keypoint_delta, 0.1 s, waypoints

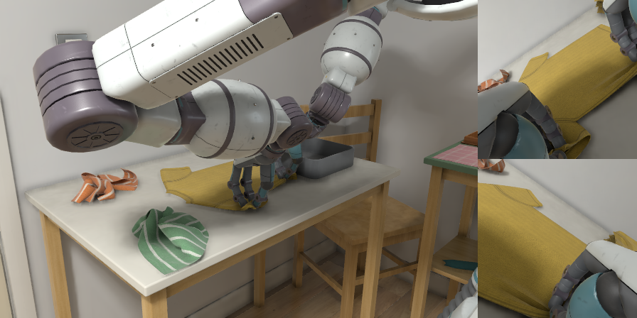R 135 421 1170, -1 100 0, -69 -1 72, 0, tips 23 57 146, 30 69 151, 6 74 151. L 36 421 977, 0 100 1, 68 1 -73, 2, tips 23 -52 148, 30 -71 151, 6 -77 152. Camera 439, 0 30 95, 100 0 0

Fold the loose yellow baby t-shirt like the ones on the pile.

R496503503500499501501499501t500499502i499494500m500495501 L498504503495501502501501495t501484495i499513496m501509499
